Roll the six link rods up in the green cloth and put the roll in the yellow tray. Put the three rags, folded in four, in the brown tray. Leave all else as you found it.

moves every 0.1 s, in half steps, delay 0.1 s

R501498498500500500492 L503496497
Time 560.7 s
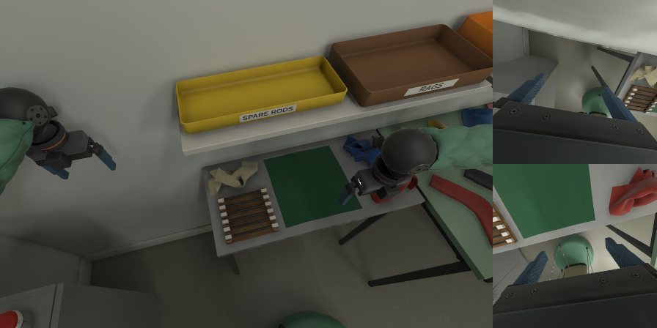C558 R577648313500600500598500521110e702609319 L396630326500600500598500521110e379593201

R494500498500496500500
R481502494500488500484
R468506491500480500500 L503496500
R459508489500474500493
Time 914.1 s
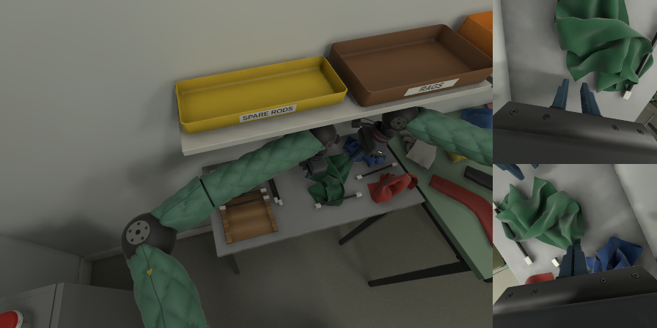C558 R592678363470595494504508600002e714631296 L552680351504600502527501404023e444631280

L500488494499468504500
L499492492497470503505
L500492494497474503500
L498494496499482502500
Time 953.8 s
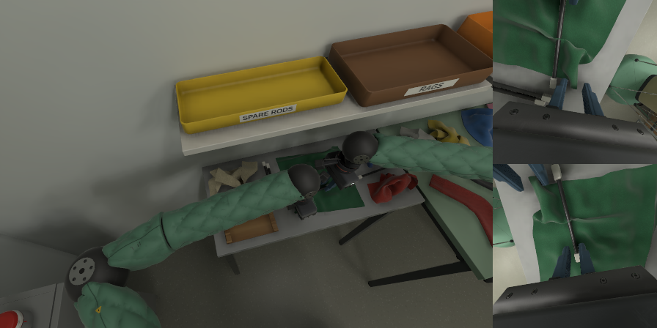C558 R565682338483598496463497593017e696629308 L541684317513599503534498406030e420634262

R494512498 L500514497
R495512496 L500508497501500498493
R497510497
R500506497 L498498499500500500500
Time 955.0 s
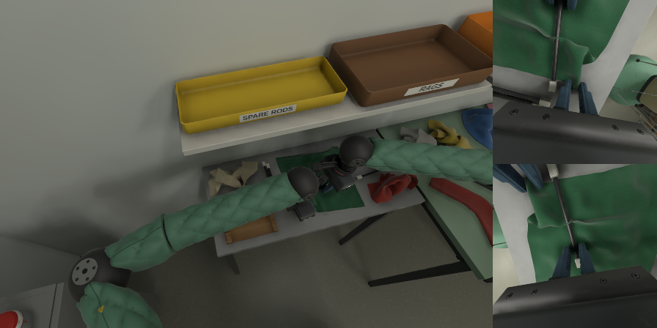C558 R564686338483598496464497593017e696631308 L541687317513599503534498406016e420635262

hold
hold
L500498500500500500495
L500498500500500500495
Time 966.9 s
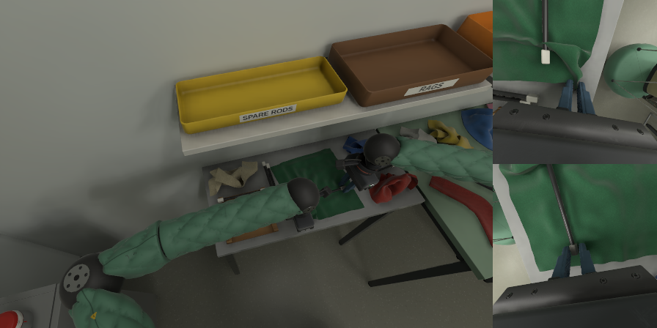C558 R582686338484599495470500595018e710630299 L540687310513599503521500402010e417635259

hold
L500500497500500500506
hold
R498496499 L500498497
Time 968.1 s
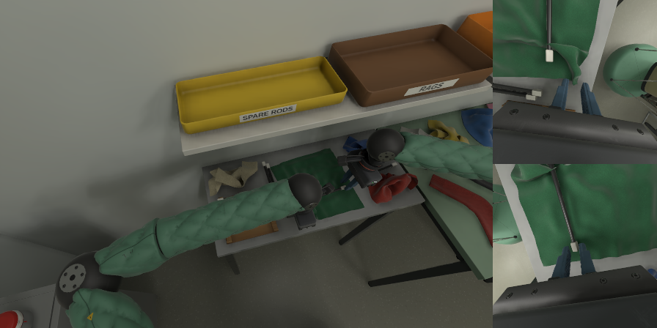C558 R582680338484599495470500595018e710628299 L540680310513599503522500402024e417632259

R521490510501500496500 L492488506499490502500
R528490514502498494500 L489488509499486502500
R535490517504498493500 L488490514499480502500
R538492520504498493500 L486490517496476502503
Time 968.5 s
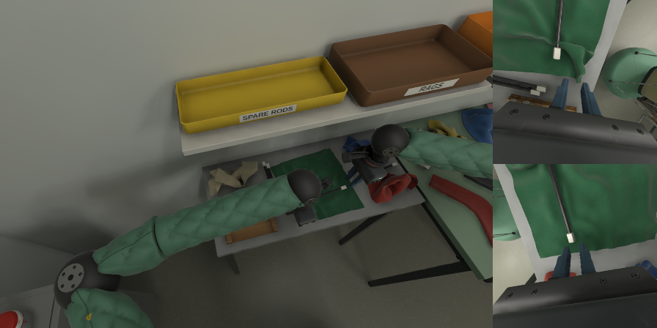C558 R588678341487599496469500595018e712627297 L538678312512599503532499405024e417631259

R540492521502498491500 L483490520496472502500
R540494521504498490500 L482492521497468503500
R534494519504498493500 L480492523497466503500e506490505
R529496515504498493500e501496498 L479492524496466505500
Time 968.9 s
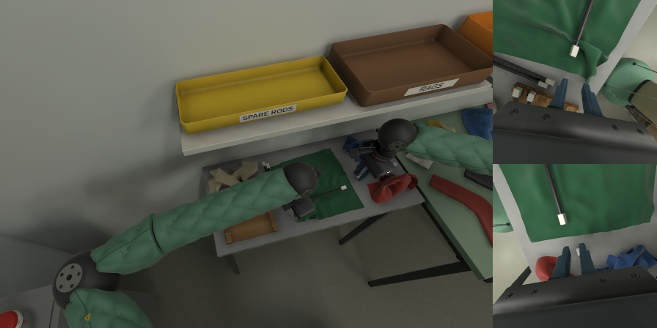C558 R595678346493600498468499595018e714626296 L535677316510600503549498413027e417630259

R526496512502498494500e500496500 L481492526497466503500
R522498511502498494500e500498500 L482494524496464502500
R521502510501498496500 L482494524496464502500
R521502510500498494500 L482494524497466503500
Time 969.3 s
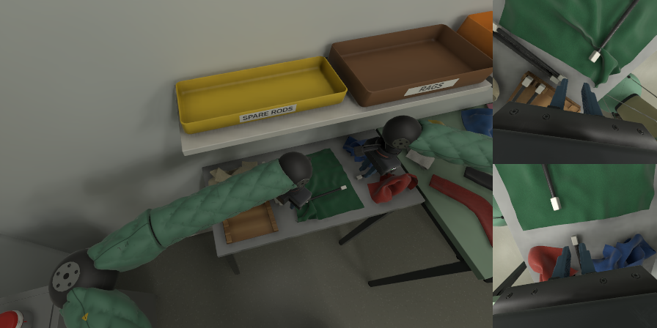C558 R601678349496600500467499594018e716625294 L531676322507600502569496428027e417627260

R519500509501498496500 L482494524497468503500
R516502506501498496500 L486496519497470503500
R512502505 L487498521499470502500
R509500505 L487498521500470503500
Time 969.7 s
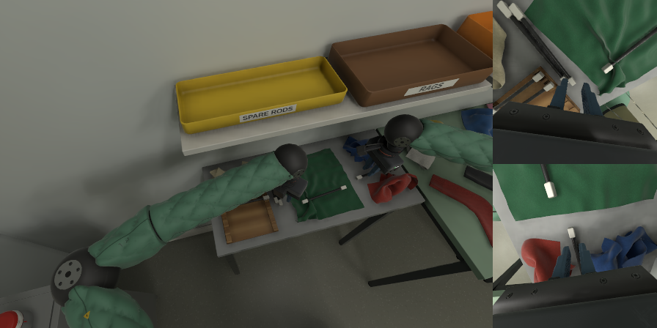C558 R605679351499600499465500594018e718625293 L528676327505600501585497448027e418627260

R504498501501500498500 L487498521499468502500
L487498521499468502500
L487500521499468502500
L486502522500466503500
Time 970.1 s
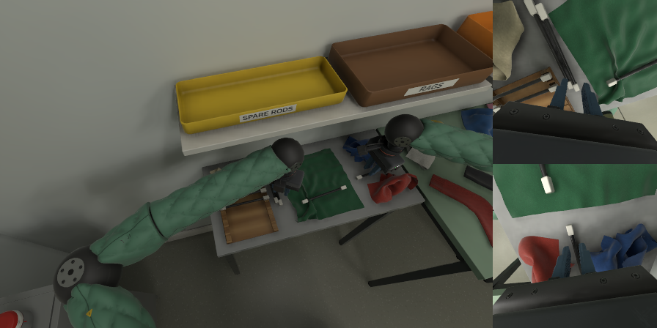C558 R606679351500600500465500594018e718625293 L526676332503600501594497466027e419627261

L486502522500464503500e509500511
L487502521500466503500e509500511
L489500522500468500500e509502511
R498496499 L490502521500468500500
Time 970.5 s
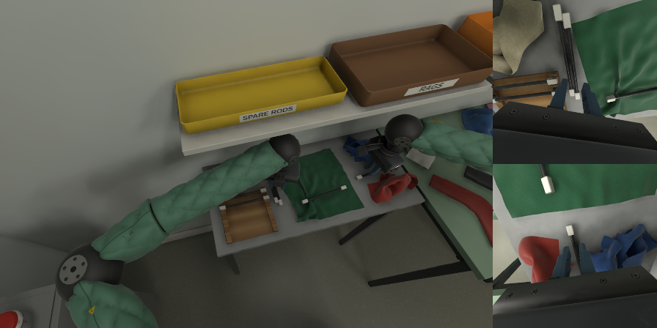C558 R606679351500600500465500594018e718625293 L523677337501600501600499493027e420626262

L489502519499470502500
L490502518499474502500
L493500515500476500500
L492500512502478501500
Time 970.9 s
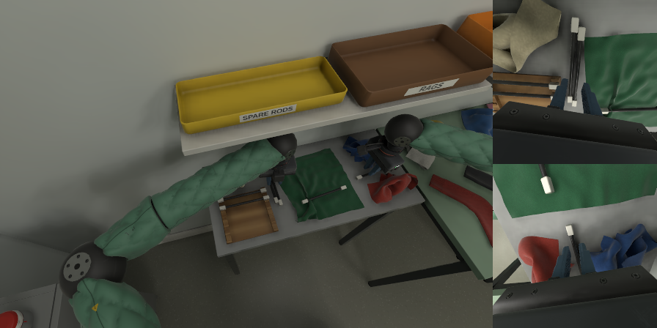C558 R606679351500600500465500594018e718625293 L521678342501600500599500514027e421626263

L494500510502482501500
L495498509500486500500
L496498505500492500500
hold
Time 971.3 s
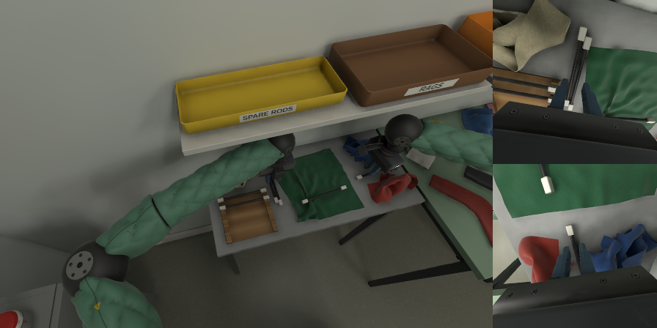C558 R606679351500600500465500594018e718625293 L520679344500600500597500523027e422627264

hold
hold
R500502497 L498504499
R500510497 L498510499
R501516498 L500516500
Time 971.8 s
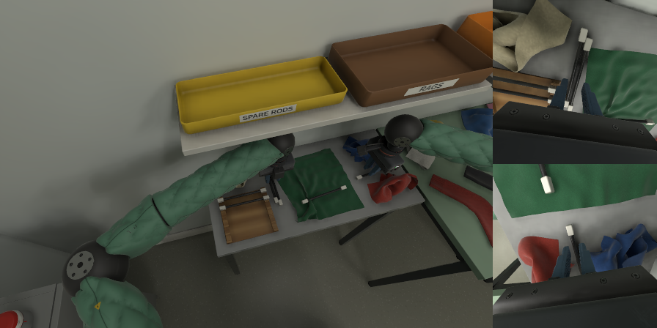C558 R606680351500600500465500594018e718625293 L520680344500600500597500524027e422627264

R500518500 L499518502
R498518499 L499520502
R500516497 L499518502
R500512497 L498514499
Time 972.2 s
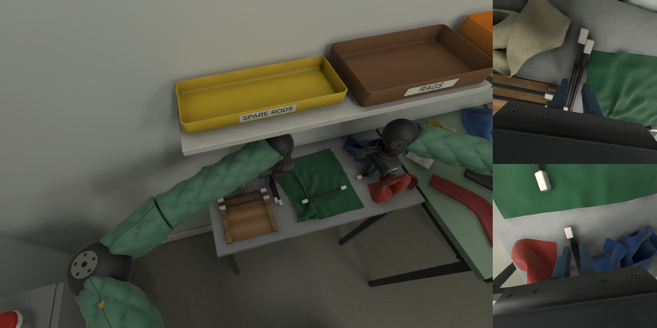C558 R606685351500600500465500594018e718628293 L520684345500600500597500524027e422630264

R501508498 L498510499
hold
hold
R498496499500502500497 L500498497500502500497
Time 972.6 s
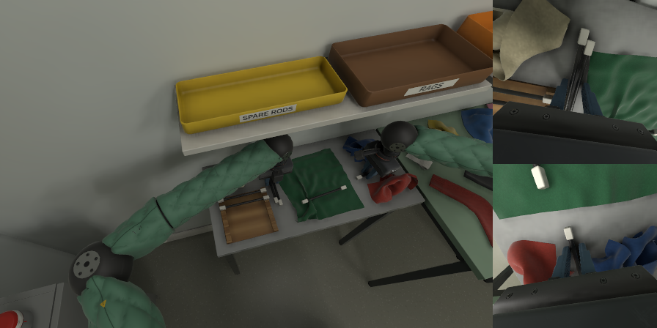C558 R606686352500600500465500594018e718628293 L520686345500600500597500524027e422631264

Le509500508
L500498497500500500500
L498496499500500500497
R498498496500500500497
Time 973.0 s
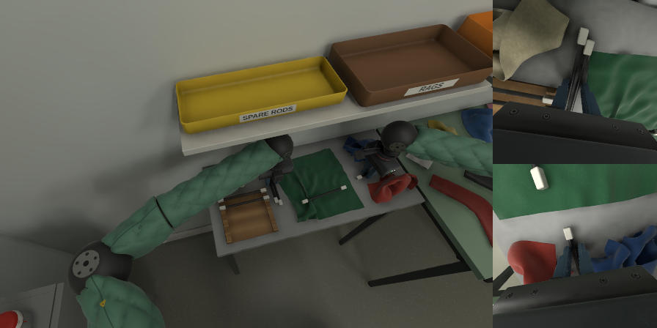C558 R606686352500600500466500594015e718628293 L520686345500600500597500523021e423630264

L498496499500500500497
R498496499500500500497
L500496497500500500497
R498496499501500498497
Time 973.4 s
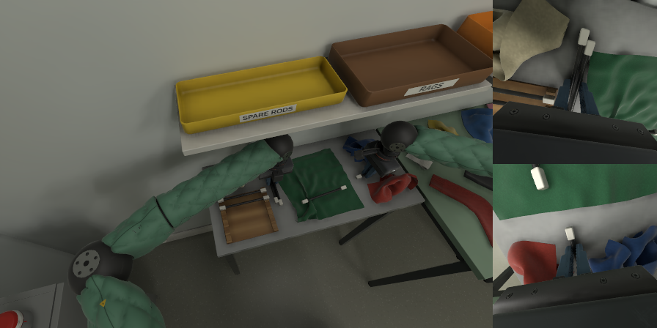C558 R606686352500600500466500594008e718628293 L520686345499600500597501523019e423630264

hold
hold
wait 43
R500490497 L500490497
R500484497 L500482497
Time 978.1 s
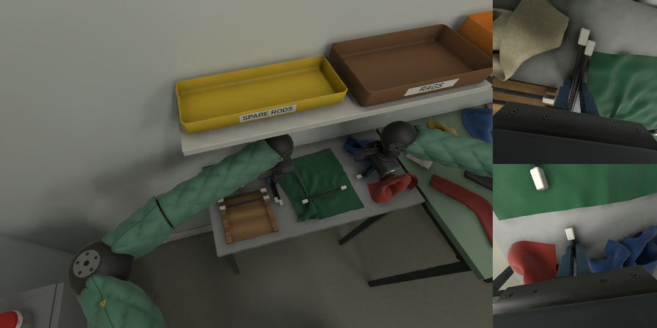C558 R606686352500600500466500594007e718628293 L520686345499600500597501523019e423630265

R500480497 L503476497
R498478499 L503474497
R498480499 L503478497
R498480499e492494509 L503480497
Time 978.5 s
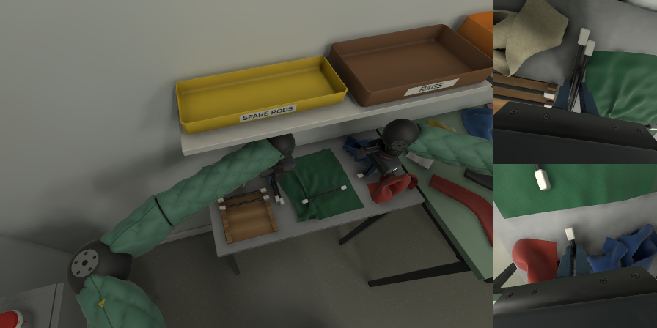C558 R606683351500600500466500594007e718627293 L521682344499600500597501523019e423628265

R497484497e493494505 L505486497500502500500
R497486497e491498508 L510488498501504498500
R498488496e492500506 L514490496501510498500
R500488497 L517490496500516500500
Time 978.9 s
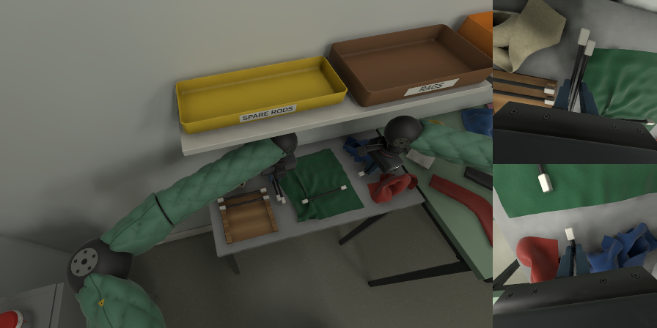C558 R606680351500600500466500594007e718625293 L523679344500600500598500521019e424627266

R500488497 L520492496500520500500
R500488497 L524492497500522500500e521498518
R500488494 L526492494500526500500e524494518
R500490494 L529492494500530500500e524502521
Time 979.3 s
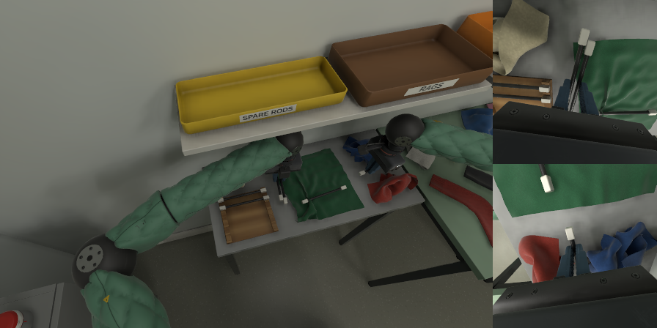C558 R606679351500600500466500594007e718624293 L527678344500600500600500509019e426627267

R498492496 L531494495500532500500e527508521
R498492499 L532496496500534500500e526508522
R500494497 L532496493500534500500e524504518
L532494493500534500500
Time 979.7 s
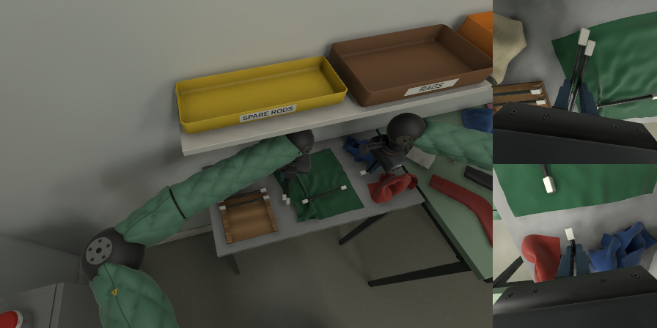C558 R606678351500600500466500594007e718624293 L533678343499600500599501486019e430626271

L532494493500534500500
L532496493500532500500
L529496494500532500500
L529496494500530500500
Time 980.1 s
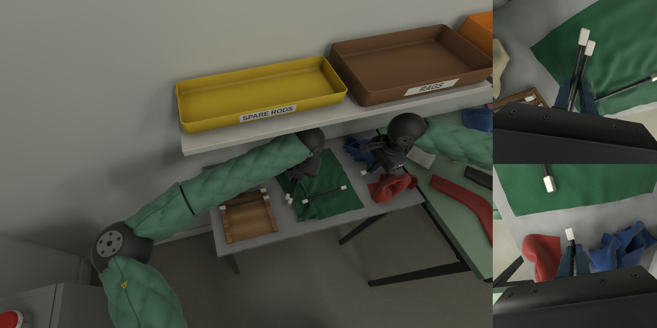C558 R606677351500600500466500594007e718623293 L541677342499600500592501460019e435625274

L528496492501530498500
L528498492501530498500
L529498491500534500500
L531500492500534500500e528504519
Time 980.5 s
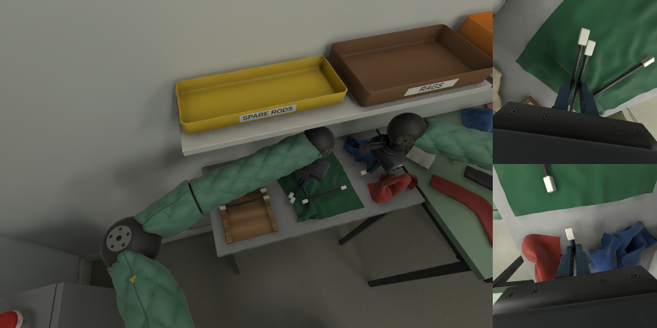C558 R606677351500600500466500594007e718623293 L547677341500600500581500441019e439626277

L532500491500536500500e530502518
L532500491500536500500
L532500491500536500500
L530502489500534500500
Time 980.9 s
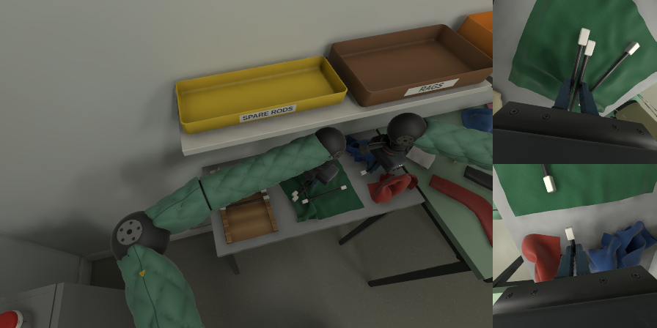C558 R606677351500600500466500594007e718624293 L554678340499600500562501422019e444626280

L528502490500532500500
L526504491500530500500
L523502491500526500500
L518502492500522500500
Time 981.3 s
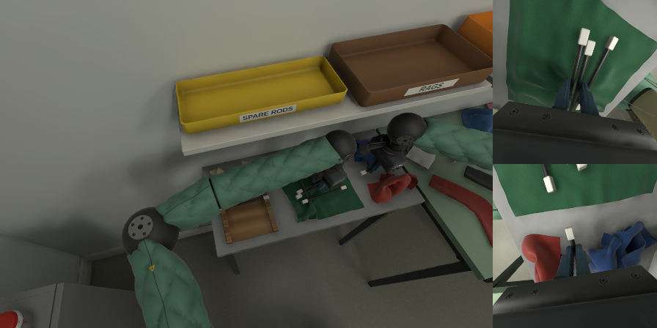C558 R606677351500600500466500594007e718624293 L560679338499600500543500410019e448627282

L514502493501516498500
L511504494501510498500
L508506494
L504508495
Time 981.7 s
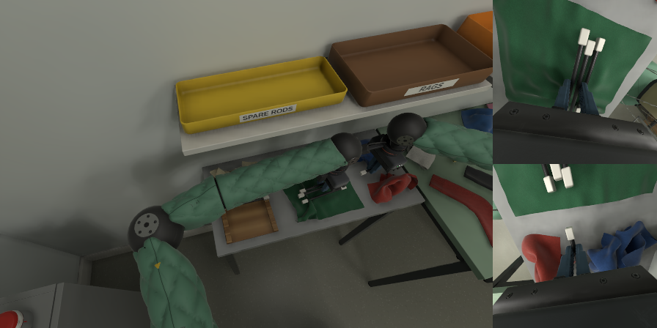C558 R606677351500600500466500594007e718624293 L563680337500600500533501406019e449628283

L503510497e507508504
L501508496
L500504497
hold
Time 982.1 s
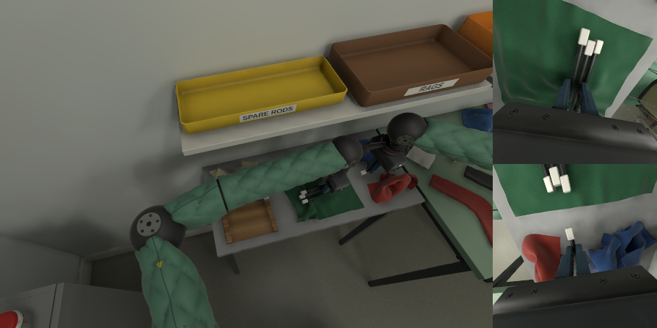C558 R606677351500600500466500594007e718623293 L564683337500600501533501406019e449628283

hold
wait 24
L500498497
L500500497
L500502497
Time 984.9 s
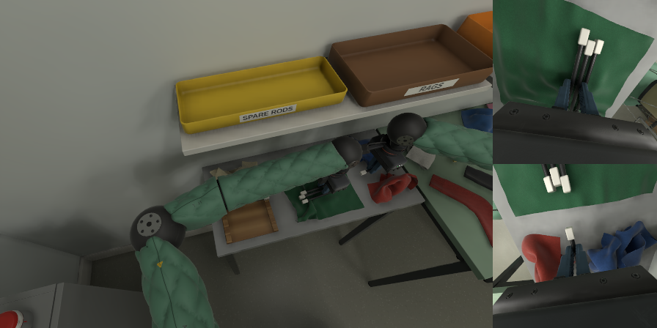C558 R606677351500600500466500594007e718623293 L564683337500600500533501406019e449628283

L498502499500500500508
hold
hold
hold
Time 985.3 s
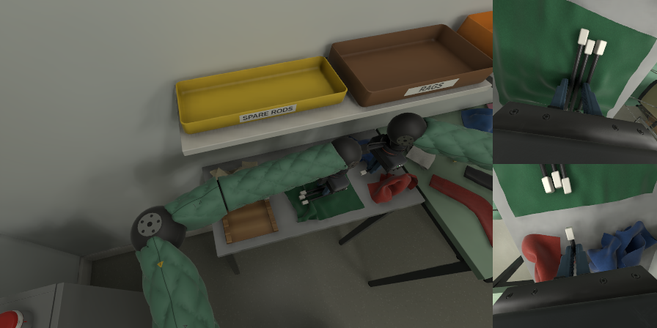C558 R606677351500600500466500594007e718623293 L564684337500600500533500406027e449629283

hold
hold
hold
L497488497
L497480497
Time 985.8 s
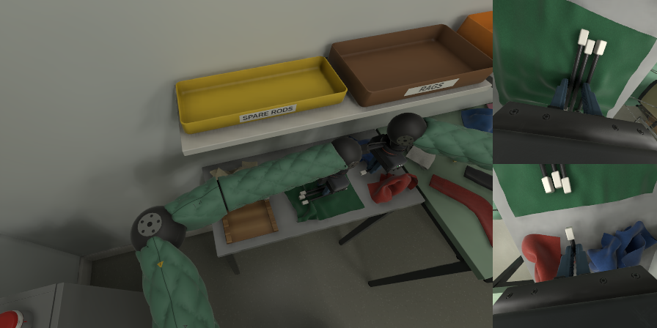C558 R606677351500600500466500594007e718623293 L564684337500600500533500406027e449629283

L497474497
L497474497
L495474496
L493478496
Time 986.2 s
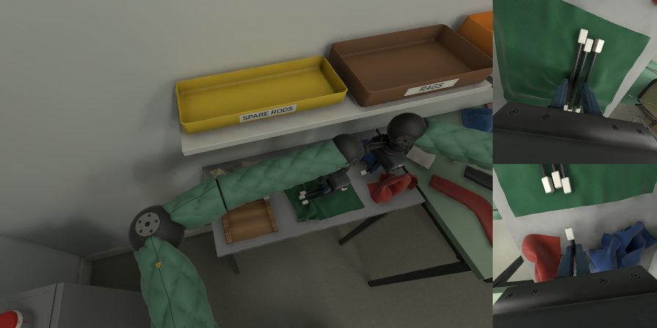C558 R606677351500600500466500594007e718623293 L563679337500600500533500406027e449626283

L485484495
L478490494500502500497
L464492490
R497496497e492506506 L450494488500504500500e465500480
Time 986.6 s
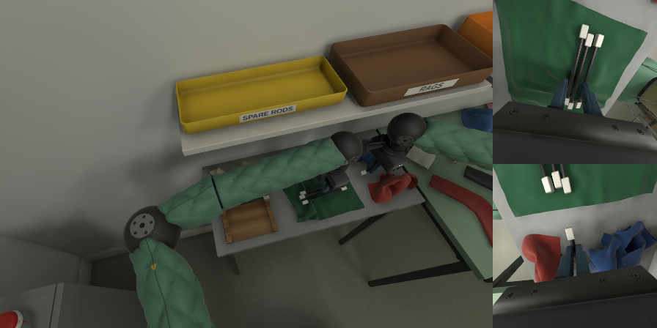C558 R606677351500600500466500594007e718623293 L560677336500600500533500405024e445626281

R493496496e489514509 L437494485500504500500
R485496493e488514511 L427492484500504500497
R475496489e481502516 L422492483500506500500
R463498484 L414496481500506500500
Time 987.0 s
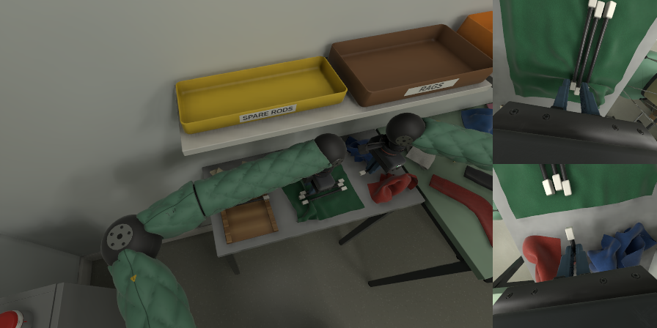C558 R605677350500600500466500594007e718624293 L549676334500600501530501405021e437624275

R452496482 L414494481500506500500
R445496478 L412494482500506500500
R437496475 L415496482
R434498472 L418498482499504502497e450504454
